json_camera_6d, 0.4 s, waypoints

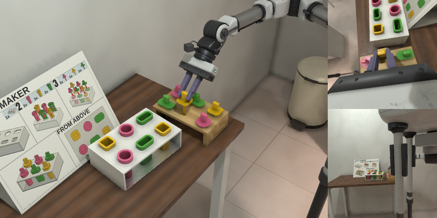R 67 -45 1376, -44 90 3, -78 -40 48, 21. Base. Camera 998, -1 -76 -65
{"arm": {"position": [0.067, -0.045, 1.376], "rotation": [-0.438, -0.189, -0.879, -0.784, -0.399, 0.476], "gripper": 0.021}, "base": [0.000, 0.000, 0.000]}

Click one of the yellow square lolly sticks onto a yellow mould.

{"arm": {"position": [0.056, -0.062, 1.344], "rotation": [-0.544, -0.260, -0.798, -0.636, -0.492, 0.594], "gripper": 0.009}, "base": [0.000, 0.000, 0.000]}
